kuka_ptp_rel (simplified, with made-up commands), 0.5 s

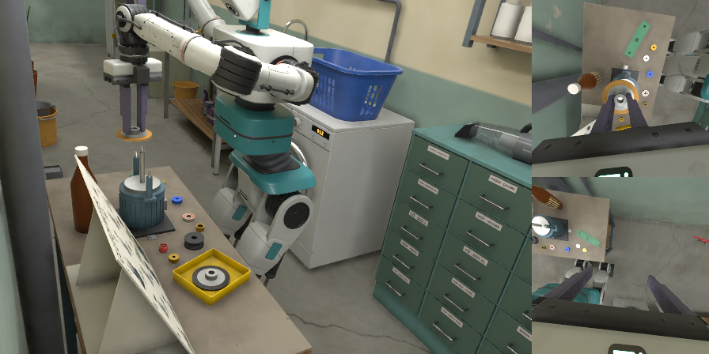R joints -17 131 53 102 136 -106 44, 340 -278 1205, 0 0 -100, 0 -100 0, 128. L joints 105 34 -87 98 104 -99 -7, 448 136 1036, 1 0 -100, -96 -29 -1, 27. Torso joints 343. Base. Camera 699 1192 1432, -47 -77 -43, -87 48 11

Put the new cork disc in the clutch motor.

L: PTP_REL {A1 -1.88, A2 3.94, A3 -0.34, A4 5.01, A5 -1.26, A6 1.58, A7 -0.11}
L: GRIP(0.0)
